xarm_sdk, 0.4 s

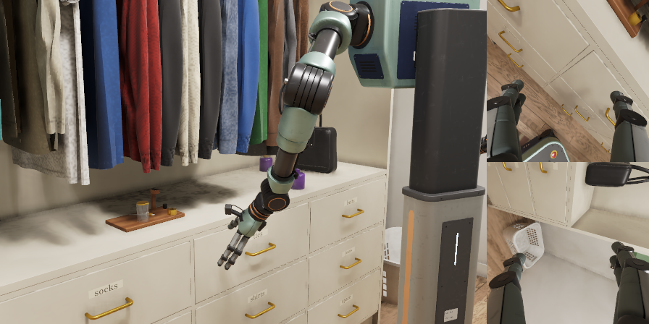R 389 -496 939, 92 5 -38, 35 28 89, 126, tips 0 -75 146, 12 74 147, -12 74 147. L 161 522 792, 58 34 -74, 80 -43 42, 126, tips 0 75 145, 12 -74 147, -12 -74 147. Base. Camera -1084 976 1298, 91 -37 -20, -37 -93 0
right.set_servo_cartesian([389.5, -496.1, 938.9, 113.2, 13.8, 99.1])
right.set_gripper_position(850)
right.move_thumb(0.0, -74.9, 145.6)
right.move_index(11.5, 73.7, 146.7)
right.move_middle(-11.5, 73.7, 146.7)
left.set_servo_cartesian([161.0, 521.9, 792.5, 150.3, -31.4, 78.1])
left.set_gripper_position(850)
left.move_thumb(0.0, 75.1, 145.5)
left.move_index(11.5, -74.1, 146.5)
left.move_middle(-11.5, -74.1, 146.5)
base.move(0.0, 0.0, 0.0)

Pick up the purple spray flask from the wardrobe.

right.set_servo_cartesian([389.2, -496.3, 894.0, 113.2, 13.8, 99.1])
right.move_index(11.5, 73.6, 146.8)
right.move_middle(-11.5, 73.6, 146.8)
left.set_servo_cartesian([161.0, 522.4, 747.8, 150.2, -31.4, 78.2])
base.move(0.0, -0.1, 0.0)
